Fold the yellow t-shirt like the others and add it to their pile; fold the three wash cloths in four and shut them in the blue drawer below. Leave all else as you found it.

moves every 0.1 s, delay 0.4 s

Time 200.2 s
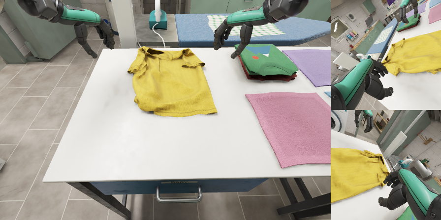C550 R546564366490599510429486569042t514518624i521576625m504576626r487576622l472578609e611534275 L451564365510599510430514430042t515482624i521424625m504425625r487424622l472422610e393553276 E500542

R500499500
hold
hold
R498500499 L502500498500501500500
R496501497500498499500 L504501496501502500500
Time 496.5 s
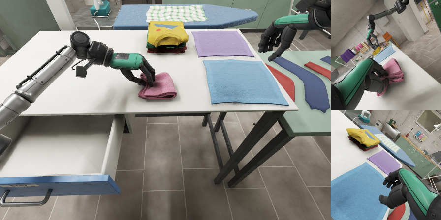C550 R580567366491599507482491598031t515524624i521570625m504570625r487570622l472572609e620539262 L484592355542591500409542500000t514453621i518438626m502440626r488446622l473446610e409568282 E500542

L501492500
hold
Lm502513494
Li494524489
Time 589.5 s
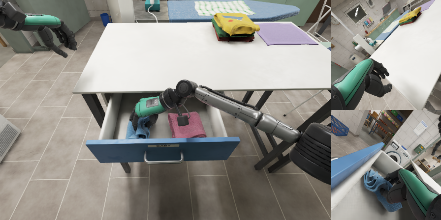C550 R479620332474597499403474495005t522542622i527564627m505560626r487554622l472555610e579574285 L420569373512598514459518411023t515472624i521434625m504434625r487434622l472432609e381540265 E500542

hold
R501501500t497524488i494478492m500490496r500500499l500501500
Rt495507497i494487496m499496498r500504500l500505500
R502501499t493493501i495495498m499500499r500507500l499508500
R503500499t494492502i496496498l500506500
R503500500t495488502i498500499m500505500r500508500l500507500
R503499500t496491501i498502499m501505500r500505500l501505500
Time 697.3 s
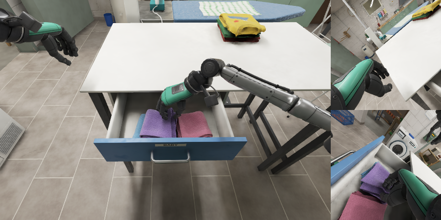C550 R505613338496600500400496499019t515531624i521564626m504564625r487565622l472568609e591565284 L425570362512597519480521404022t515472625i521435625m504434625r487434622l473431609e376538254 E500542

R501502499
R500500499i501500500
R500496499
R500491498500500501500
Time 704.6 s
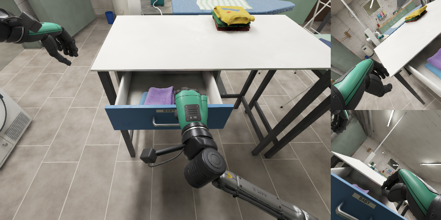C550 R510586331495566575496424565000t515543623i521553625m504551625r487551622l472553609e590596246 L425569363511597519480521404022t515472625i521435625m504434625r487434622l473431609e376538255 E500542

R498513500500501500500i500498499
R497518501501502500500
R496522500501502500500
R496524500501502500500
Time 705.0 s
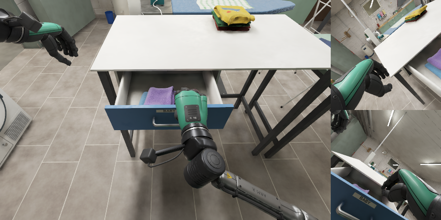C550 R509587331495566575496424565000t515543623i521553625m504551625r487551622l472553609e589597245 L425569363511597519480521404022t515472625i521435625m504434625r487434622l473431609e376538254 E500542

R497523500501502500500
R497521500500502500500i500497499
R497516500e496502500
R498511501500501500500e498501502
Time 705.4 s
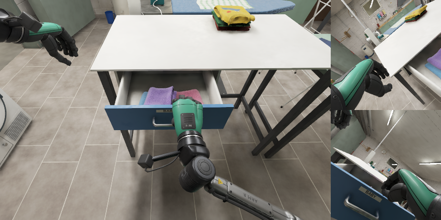C550 R508595331497565576497424565000t515543623i521553625m504551625r487551622l472553609e588598243 L425570362511597519480521404022t515472625i521435625m504434625r487434622l473431609e376538254 E500542

R499506503
R499503504
R500501506
R500501508
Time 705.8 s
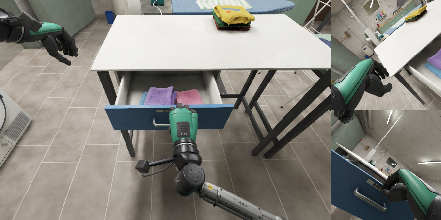C550 R507602331499564576499424564000t515543623i521553625m504551625r487551622l472553609e586599241 L425570362511597519480521404022t515472625i521435625m504434625r487434622l473431609e376538254 E500542

R500500510
R500500511
R501500514
R501501518
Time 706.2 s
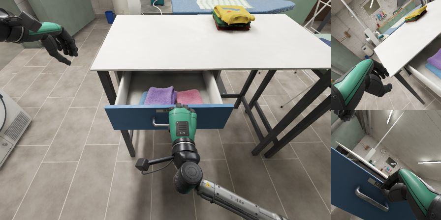C550 R507604333499564577499423564000t515543623i522553625m504551625r487551622l472553609e585600242 L425569362511597519480521404022t515472625i521435625m504434625r487434622l473431609e376538254 E500542

R501502521i500501501
R500502522
R500502523
R500502525t500504499
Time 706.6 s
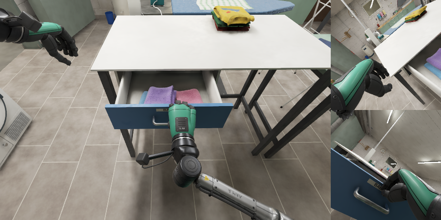C550 R507604337499564577499423564000t515541624i521550624m504547623r487551622l472553609e584600245 L425569363511597520480522404022t515472625i521435625m504434625r487434622l473431609e376538255 E500542

R501502526e495497515
R501502527t500503499i500502501e496496516
R501502528t501503498e494496516
R501502529e492497515
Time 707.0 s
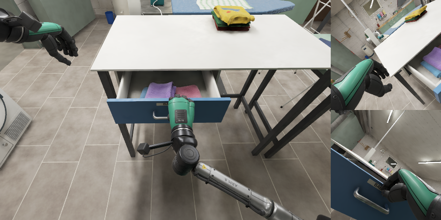C550 R507604344499564577499423564000t514541624i521549624m504548623r487551622l472553609e582600248 L425569363511597520480522404022t515472625i521435625m504434625r487434622l473431609e376538255 E500542

R500502529i501503501e492497515
R501502529t500504499e492496515
R501503528e492496514
R501503528t500504499e492496514
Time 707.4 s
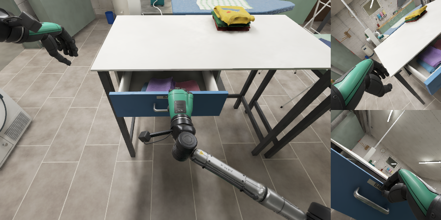C550 R507604353499564577499423564000t514540624i521549625m504548623r487551622l472553609e580599253 L425569363511597520480522404022t515472625i521435625m504434625r487434622l473431609e376538255 E500542

R500503527e492496514
R501502526t500503499
R501502525
R501502524i501504501
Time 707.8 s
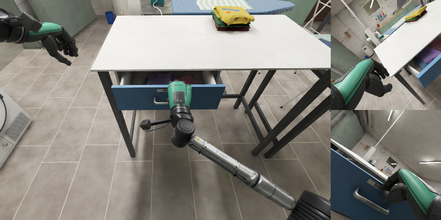C550 R506604362499564577499423564000t514540624i521549624m505547623r487551622l472553609e577597259 L425569363511597520480522404022t515472625i521435625m504434625r487434622l473431609e376538255 E500542

R501502522
R501503519
R501503517
R501503515
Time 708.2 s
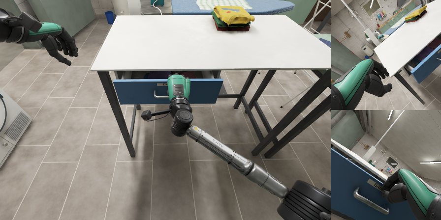C550 R506603371499564577499423564000t514540624i521549624m504547623r487551622l472553609e574596263 L425569363511597520480522404022t515472625i521435625m504434625r487434622l473431609e376538255 E500542

R501503512
R501503509
hold
R501502506
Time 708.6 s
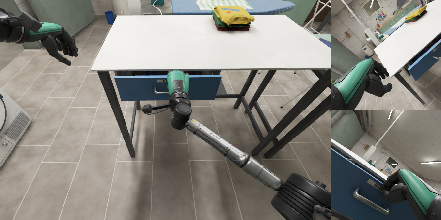C550 R506604376499564577499423564000t514540624i522549624m505547623r487551622l472553609e571595267 L425569363511597520480522404022t515472625i521435625m504434625r487434622l473431609e376538255 E500542

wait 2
R501503506500500500500
R501503507
R501503509
R501503511500500500500
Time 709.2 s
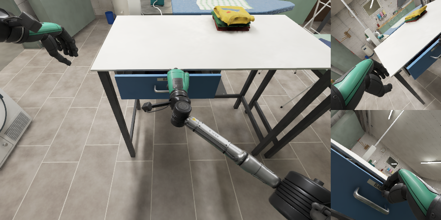C550 R506603378499564577499423564000t514540624i522549624m505547623r487551622l472553609e570594268 L425569363511597520480522404022t515472625i521435625m504434625r487434622l473431609e376538255 E500542

R501504512501500500500
R501504513
R501504513501500500500
R501504514501500501500
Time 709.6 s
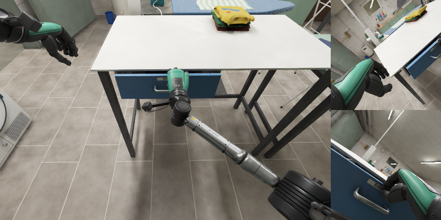C550 R506604380499564577499423564000t514540624i522549624m505547623r487551622l472553609e570594268 L425569363511597520480522404022t515472625i521435625m504434625r487434622l473431609e376538255 E500542

R501504514501500500500
R501504514501500500500
R501505512
R501505511i500504502
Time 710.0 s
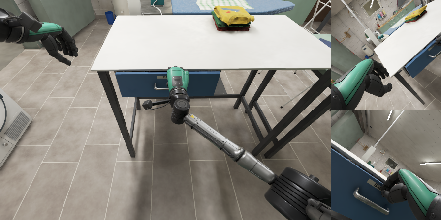C550 R506604382499562579499421562000t514540624i522549624m504548623r487551622l472553609e568594269 L425569363511597520480522404022t515472625i521435625m504434625r487434622l473431609e376538255 E500542

R501505511500500500500t500503499
Re499495506
R502506511i501506502
Rt500503499i501507502
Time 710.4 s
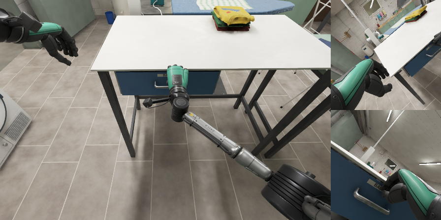C550 R506604386499560580499420560000t514539624i521548624m504547623r487550622l472553609e567593271 L425569363511597520480522404022t515472625i521435625m504434625r487434622l473431609e376538255 E500542

Rt500503498
hold
hold
R502505507
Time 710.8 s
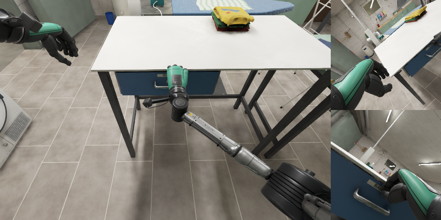C550 R506604386499559580499420559000t514538624i521547623m505545622r488550621l472553609e567592272 L425569363511597520480522404022t515472625i521435625m504434625r487434622l473431609e376538256 E500542

R502505503
R501504498
R501502492498500500500
R501500486
R501497482498500500500t500508498i500497499m500499500
R501495481498499500500t500505499i500498499m500501500r500502500l500502500
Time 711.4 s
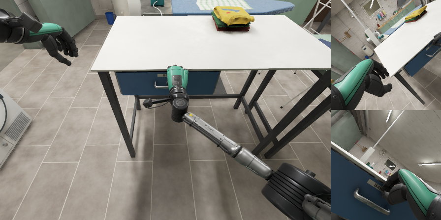C550 R506604385499560580499420560000t514538623i521549624m505546622r487550622l472553609e567593271 L425569363512597520480522404022t515472625i521435625m504434625r487434622l473431609e376538255 E500542

R503494482498499500500t500496501i500504500m500505500r500506500l500505500
R506493482497499500500t500489502i500509501m500509501r500508500l499508500
R508492480496498500500t500491502i499506501m500506501l500506500
R510489479496498500500t500490501i499508500m500508500r500508500l500507500e523497492
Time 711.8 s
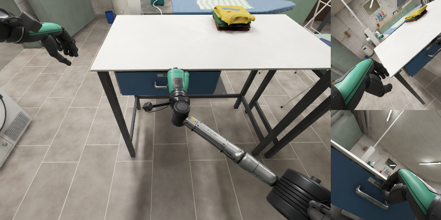C550 R506604379499561579499421561000t514542622i522553625m504551625r487551622l472553609e570594267 L425570362512597519480521404022t515472625i521435625m504434625r487434622l473431609e376538254 E500542

R512488479496497500500t500496501i500503500m500503500r500504500l501504500
R513486480495497500500t500493500i500506500m500507500r500507500l501507500
R513487480495497499500t501498500i500502500m500503500r500503500l500504500
R512487480495497499500t501494500i500506500m500507500r500507500l500507500
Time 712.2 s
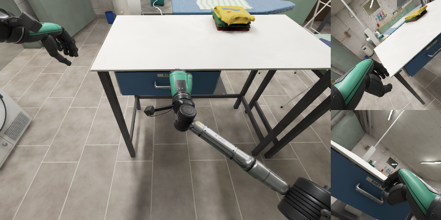C550 R509601370497565576498424565010t514534624i522560626m504559625r487559622l472561609e578595262 L425570363512597519480521404022t515472625i521435625m504434625r487434622l473431609e376538254 E500542

R511488482496497500500t501499500i500502500m500502500r500502500l500502500
R511489485496498500500t500494500i500506500m500507500r500507500l500506500
R509491488496498500500t500498500i500502500m500502500r500502500l500502500
R506494491t500493500i500507500m500507500r500507500l500507500
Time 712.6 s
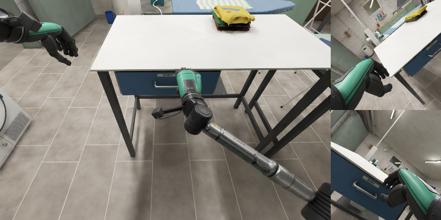C550 R513596363495569572495428569022t514528624i521565626m504565625r487565622l473567609e585593260 L425570362512597519480521404022t515472625i521435625m504434625r487434622l473431609e376538254 E500542

R505496494499499499500
hold
hold
hold
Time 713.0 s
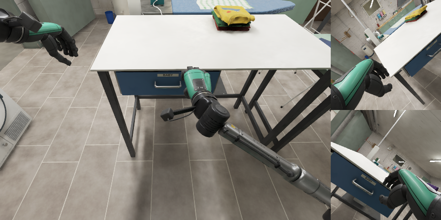C550 R518592356492573567492432573032t515524624i521570626m504571625r487571622l472573609e593590258 L425570363512597519480521404022t515472625i521435625m504434625r487434622l473431609e376538254 E500542

R501499500499500500500t500498500i500502500m500502500r500502500l500502500 Lt500503500i500497500m500497500r500498500l500498500
R503497499 L500500499
R507495498498499500500t500494500i500506500m500506500r500506500l500506500 L501500497t500508500i500492500m500492500r500492500l500493500
R509495496497499500500t500497500i500502500m500502500r500502500l500502500 L501500496t500502500i500498500m500498500r500498500l500498500
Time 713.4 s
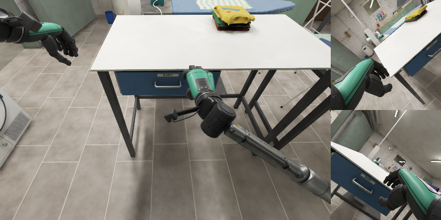C550 R519591355492574567491433574042t515519624i521576626m504576625r487576622l472578609e595589257 L425570362511597519480521404022t515472625i521435625m504434625r487434622l473431609e376538254 E500542

R512493495496499500500t500493500i499506500m500506500r500506500l500505500 L502499495t500506500i500495500m500495500r500494500l500494500
R514492495495499500500t500498500i499502500m500502500r500502500l500502500 L502499494t500502500i500499500m500499500r500498500l500498500
R516490495495499499500t500493500i500507499m500507500r500507500l500507499e518483500 L502499494t500507500i500493500m500493500r500493500l500493500
R517490494495499499500t500498500i500502499m500502500r500502500l500502500 L502500493t500502500i500499500m500499500r500499500l500499500
